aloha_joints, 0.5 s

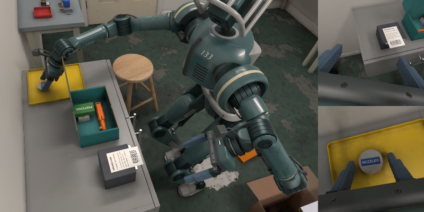R joints 73 28 -70 58 -125 62 31, 712 -238 34, 55 0 -84, -1 -100 -1, 65. L joints -28 60 76 136 -85 90 -4, 325 400 257, 74 -20 -64, -37 -91 -15, 110. Torso joints 310. Base. Camera 590 692 906, -29 -59 -76, -94 33 11
[-0.485, 1.041, 1.333, 2.377, -1.491, 1.564, -0.077, 1.00, 1.268, 0.486, -1.222, 1.008, -2.187, 1.087, 0.549, 0.59, 0.310, 0.000, 0.000, 0.000]

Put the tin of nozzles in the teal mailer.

[-0.485, 1.041, 1.333, 2.377, -1.491, 1.564, -0.077, 1.00, 1.255, 0.482, -1.226, 0.999, -2.194, 1.068, 0.550, 0.51, 0.310, 0.000, 0.000, 0.000]
